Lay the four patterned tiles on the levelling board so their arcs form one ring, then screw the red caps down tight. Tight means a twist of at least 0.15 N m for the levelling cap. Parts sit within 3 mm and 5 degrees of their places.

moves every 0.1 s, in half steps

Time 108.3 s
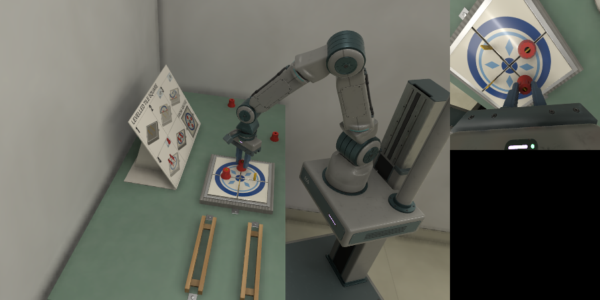C538 R528721500500600500436501577025e583598475

R499500502502614501500
R499500502502612501500
R499500502500612500500
R499500502500604500500e490520451
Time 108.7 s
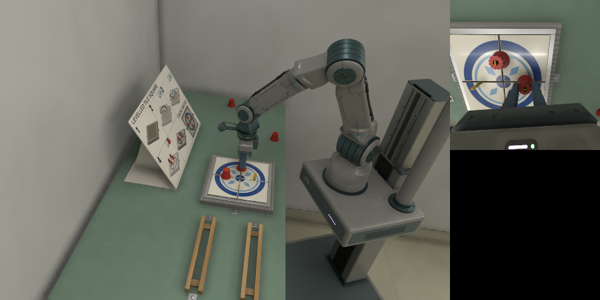C538 R528722500500600500515500599025e581601467

R499500502500566500500
hold
hold
hold
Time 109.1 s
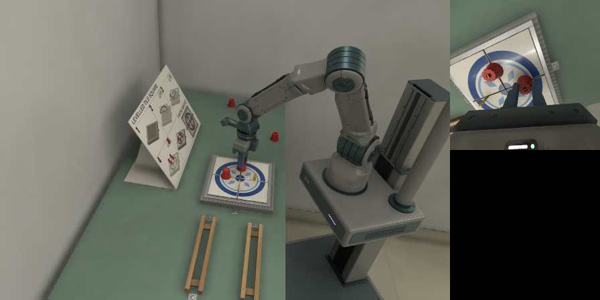C538 R528722500500600500543500590025e580603462

R499500502502454501513
R499500502502408501500
R499500502500388500500
R500500500500388500500
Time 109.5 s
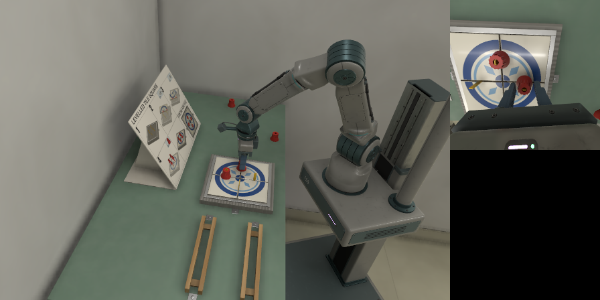C538 R528722501500600500491500600038e581601468

R501500498500388500500
R501500498500390500500
R500498500500390500500
R500498500500390500500
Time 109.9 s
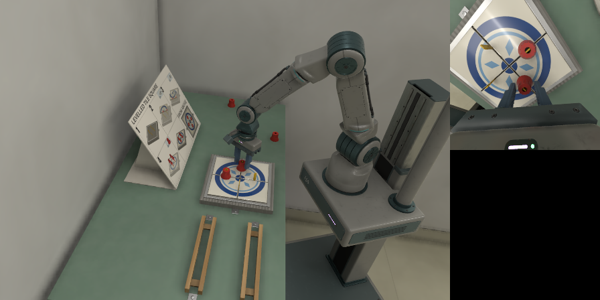C538 R528722501500600500421500561038e583598476

R500500500500390500500
R500500500502390501500
R500500500503388499500
R502500501501388498500
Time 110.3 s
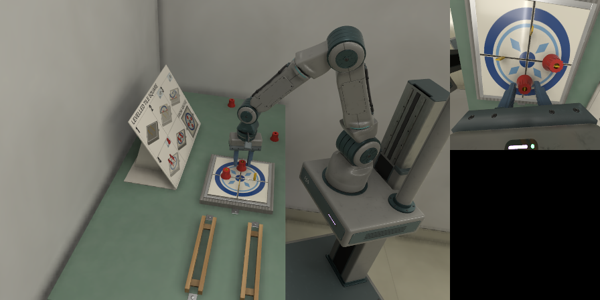C538 R528721501500600501402500483038e584597482

R500500500500390500500
R500500500500390500500
R500500500501390498500
R500500500501390498500
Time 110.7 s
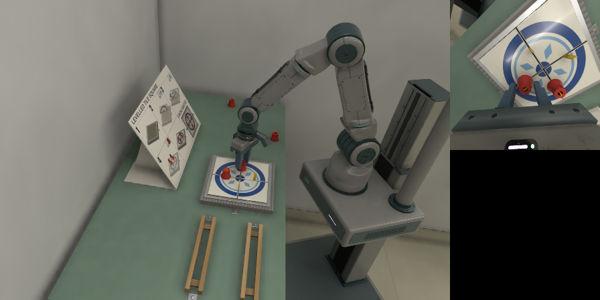C538 R528722500500600500446500416038e584596487

R500500500500390500500
R500500500500388500500
R500500500500388500500
R500500500500390500500
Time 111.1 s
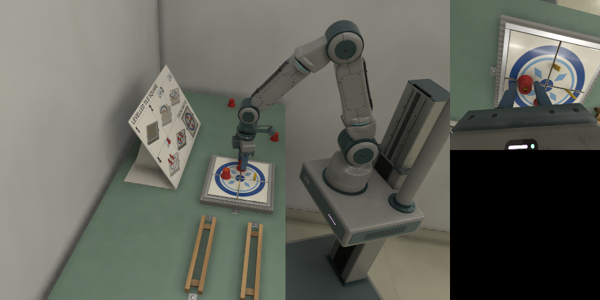C538 R528722500500600500525500403038e585596492

R502500501500390500500
R500500500502390501500
R500500500502390501500
R501500498501388498500
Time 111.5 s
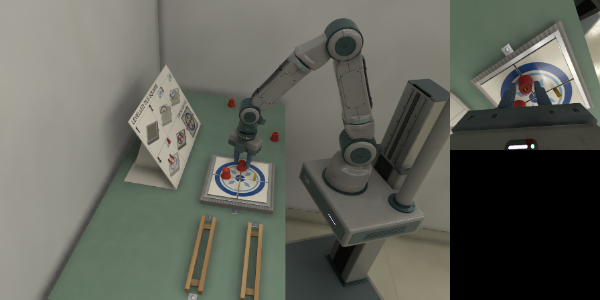C538 R528722500500600500588501452038e586596496

R500500500501388498500
R500500500500390500500
R500500500500390500500
R502500501500390500500
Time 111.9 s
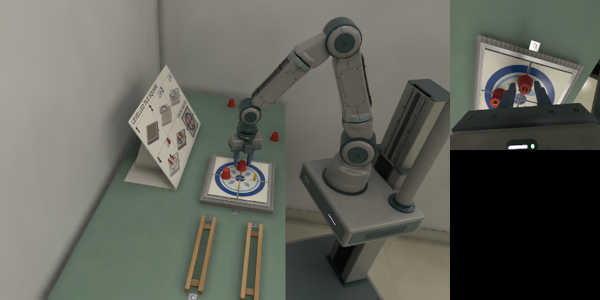C538 R528722500500600500595500533038e586596500

R500500500500390500500
R500500500500390500500
R500500500500388500500
R500500500500394500500
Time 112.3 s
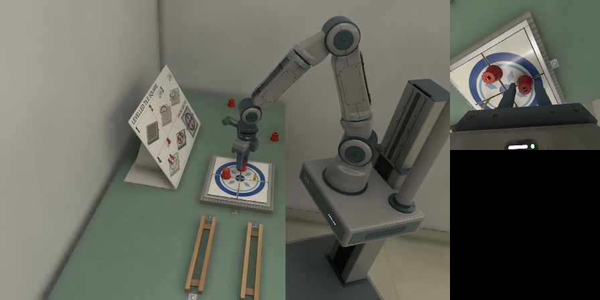C538 R528722500500600500540500592038e586597505

R500500500500426500500
R500500500500470500482e501502515
R500500500500532500500
R500500500500584500500
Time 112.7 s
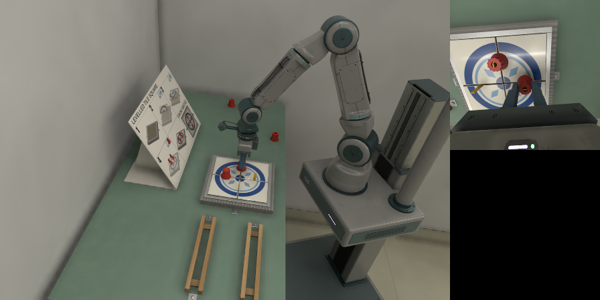C538 R528722500500600500518500598026e586597508

R500500500500608500500
R500500500500612500500
R500500500500612500492
R500500500500612500500
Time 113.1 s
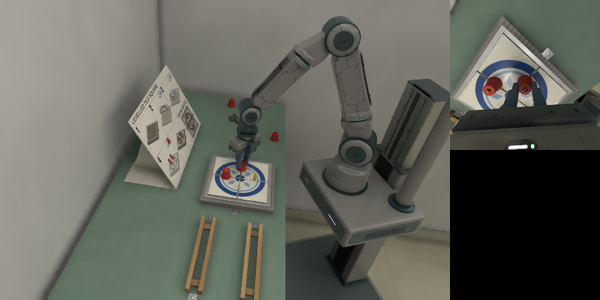C538 R528722500500600500584500554026e586596503

R500500500500614500500
R500500500499614502500
R500500500499612502500
R500500500499612502500
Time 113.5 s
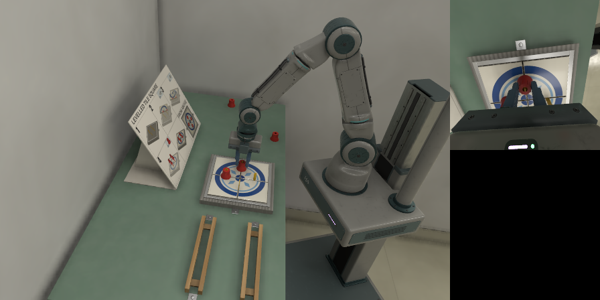C538 R528722500501600500596500474026e585596498

R500500500499612502500
R500500500499612502500
R500500500499612502500
R500500500499612502500
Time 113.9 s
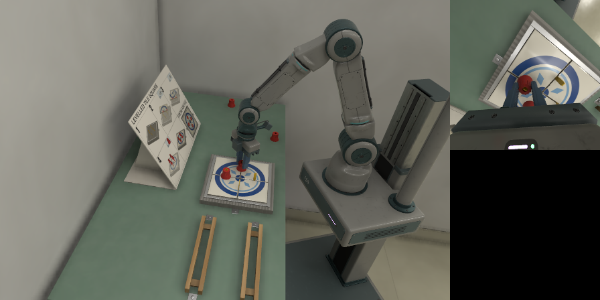C538 R528722500501600500545500411026e585596494

R500500500499612502500
R500500500499612502500
R500500500499612502500
R500500500500612500500
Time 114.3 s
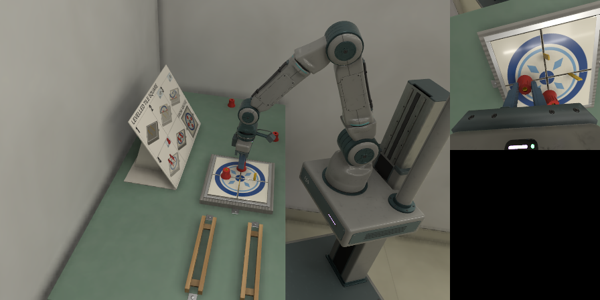C538 R528722500500600500464500407026e584596489

R500500500500612500500
R499498502499612502500
R499498502499612502500
R499498502499612502500
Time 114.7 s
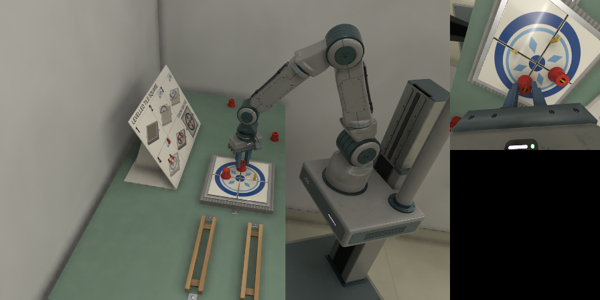C538 R528722500501600500407501464026e584597484

R499498502499612502500
R500498500499612502500
R499498502499612502500
R499498502499612502500
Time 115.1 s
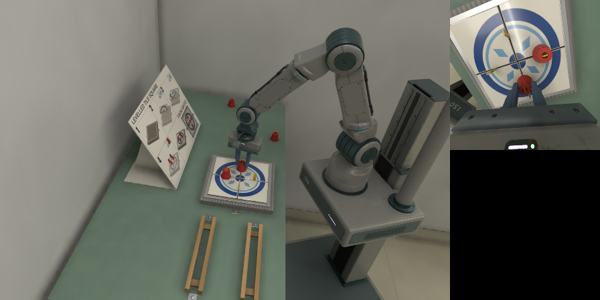C538 R528722500501600500410501545026e583598479

R499498502499612502500
R499498502499612502500
R499498502499612502500
R499498502500614500500
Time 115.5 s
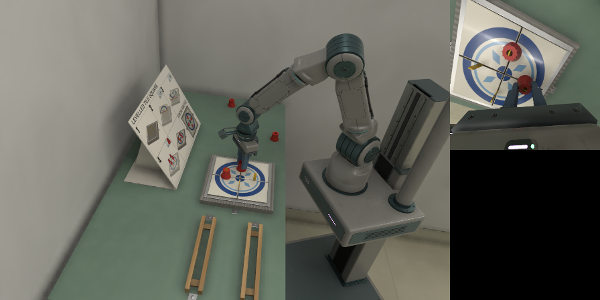C538 R528722500500600500472501596027e582599472

R499500502500614500500
R499500502500606500500e489522442
R502500501500570500500
hold
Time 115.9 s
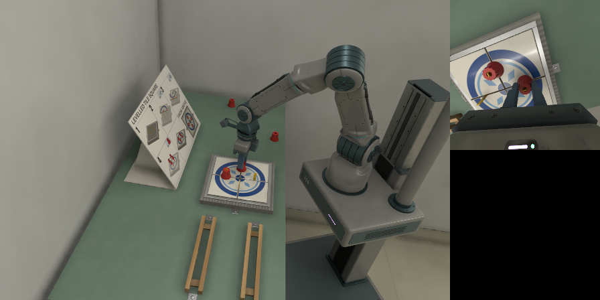C538 R528722500500600500541500591026e580603463

hold
hold
R502500501500502500527
hold
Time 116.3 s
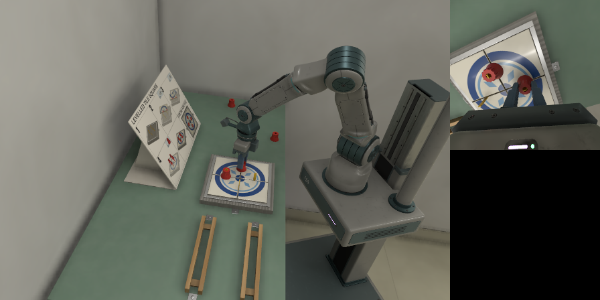C538 R528722501500600500543500590037e580603462

hold
hold
R499484502501498498500e506502487
R499454504e521498475
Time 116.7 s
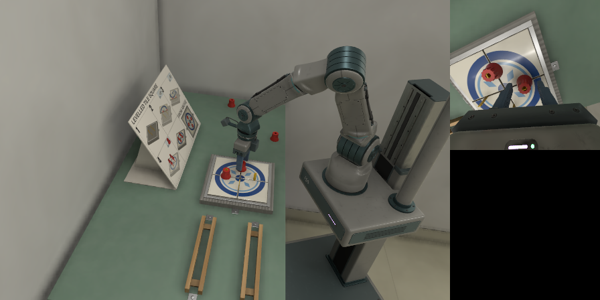C538 R528721501500600500543500590052e581603461

R498440525500486500500e520496483
R498450565500468500500e500492519
R496472597500452500500e479492554
R494490611500446500500e468494574
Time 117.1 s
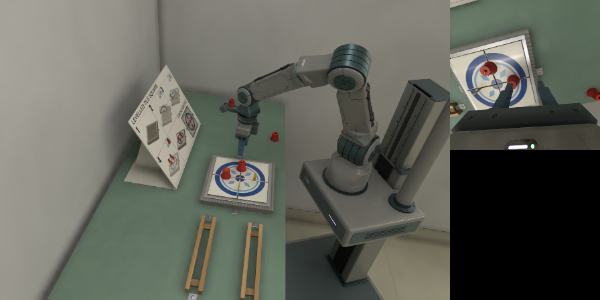C538 R527711513500600500523500597052e581602464

R496498612500444500500e466498581
R496498612500444500500e464504579
R495498614502444501500e464510575
R496500612502442501500
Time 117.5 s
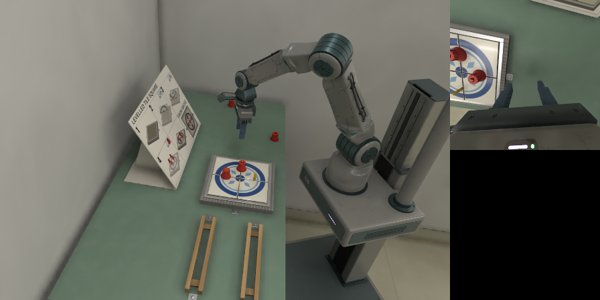C538 R526710537500600500481500598052e574602481

R494500611500442500500
R495500614500444500500
R495500614503444499500
R496500612502442501500
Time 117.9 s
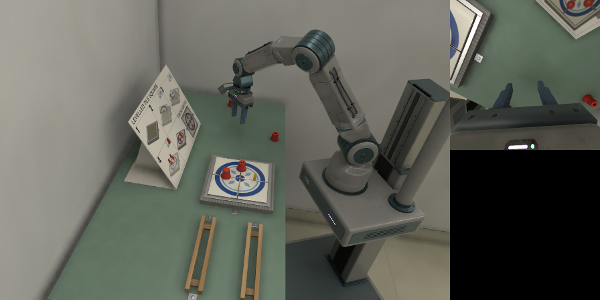C538 R525710561500600500442500582052e566607497

R495500610500442500500
R496500612500444500500
R496498612502444501500
R496498612502444501500
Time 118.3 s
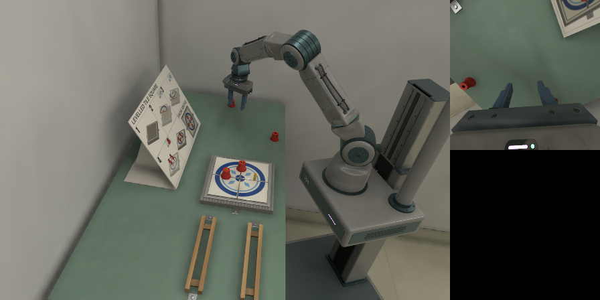C538 R524710585500600500414500551052e562614515

R496500612500444500500
R494502611500442500500
R494510611502444501500
R495520608502446501500
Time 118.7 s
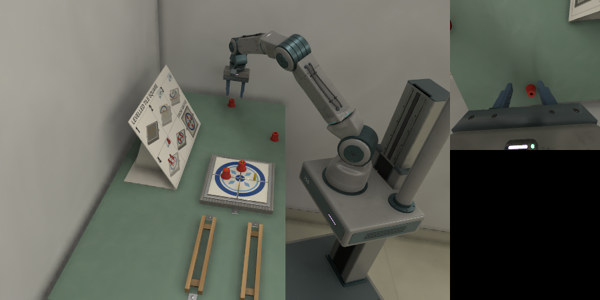C538 R522711609500600500401500511052e561625535

R497532589500456500500
R499540556500472500500
R498532525502486501500
R498514508502494501500
